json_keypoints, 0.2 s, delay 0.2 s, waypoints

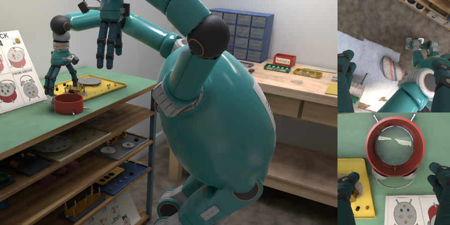R 545 -69 88, 1 0 -100, 41 91 0, 119, tips 0 -69 146, 12 67 147, -12 68 147. L 248 363 327, 0 0 -100, 0 -100 0, 126, tips 0 75 145, 12 -74 147, -12 -74 147. Base. Camera 14 1334 559, 8 -93 -36, -99 -11 6
{"right": {"points": [544.4, -69.0, 207.6, 516.9, -132.5, 87.4, 573.5, -5.5, 87.9], "thumb": [0.0, -68.8, 146.0], "index": [11.5, 67.1, 147.1], "middle": [-11.5, 67.6, 147.1]}, "left": {"points": [248.4, 363.1, 447.4, 248.5, 290.0, 327.4, 248.5, 436.1, 327.3], "thumb": [0.0, 75.1, 145.4], "index": [11.5, -74.1, 146.5], "middle": [-11.5, -74.1, 146.5]}, "base": [0.0, 0.0, 0.000]}

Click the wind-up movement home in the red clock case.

{"right": {"points": [552.9, -148.7, 227.6, 531.3, -198.5, 107.4, 575.9, -98.5, 107.8], "thumb": [0.0, -56.7, 145.9], "index": [11.5, 48.7, 147.0], "middle": [-11.5, 49.2, 146.9]}, "left": {"points": [248.4, 362.4, 447.5, 248.4, 289.3, 327.6, 248.5, 435.4, 327.5]}, "base": [0.0, 0.0, -0.001]}
